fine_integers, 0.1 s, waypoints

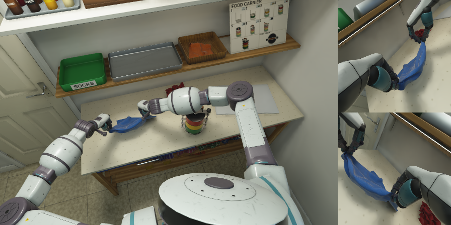R 796 87 957, 8 3 -100, 91 40 8, 0, tips 23 51 151, 29 70 154, 6 71 154. L 759 335 961, 9 -3 -100, -90 43 -10, 0, tips 21 -49 155, 30 -66 156, 5 -62 155. Base. Camera 19 110 2036, 56 -14 -81, -27 -96 -2
79613,8710,95663,16943,25832,1038,0,2274,5137,15114,2942,7026,15376,596,7131,15360,75905,33527,96132,-16398,26064,-1201,0,2109,-4906,15465,2988,-6567,15558,549,-6183,15502,0,0,0

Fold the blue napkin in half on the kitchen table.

76847,8722,98699,17387,25714,762,0,2466,7044,14312,2907,5593,14816,610,6456,15057,74188,33463,98908,-16309,25937,-1600,0,2437,-8108,14202,2877,-4549,14663,659,-5236,15019,-18,21,0
